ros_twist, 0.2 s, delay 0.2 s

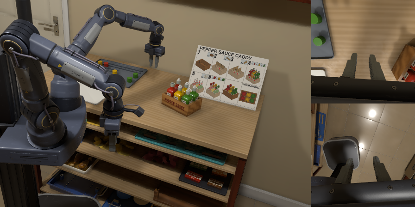R 350 -330 242, 0 0 -100, 0 -100 0, 40. L 487 560 159, 0 0 -100, 87 -49 0, 24. Base. Camera 453 -1266 962, 3 86 -50, 100 1 7

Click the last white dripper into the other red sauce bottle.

right_twist: {linear: {x: 0.000, y: 0.000, z: 0.000}, angular: {x: 0.00, y: 0.00, z: 0.00}}
right_gripper: {position: 0.040}
left_twist: {linear: {x: -0.218, y: 0.172, z: -0.032}, angular: {x: -0.01, y: 0.00, z: 0.34}}
left_gripper: {position: 0.024}
cmd_vel: {linear: {x: 0.000, y: 0.000}, angular: {z: 0.00}}
